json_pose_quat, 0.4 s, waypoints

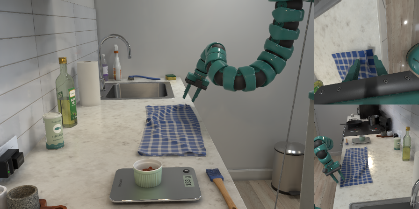R 123 -649 959, 23 -35 -91, -70 59 -40, 40. Camera 1352 334 1327, -69 -68 -25, -70 72 -2
{"arm": {"position": [0.123, -0.649, 0.959], "rotation": [0.032, -0.399, 0.892, -0.213], "gripper": 0.040}}

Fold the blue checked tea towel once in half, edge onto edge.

{"arm": {"position": [0.146, -0.694, 0.989], "rotation": [-0.035, -0.423, 0.883, -0.201]}}
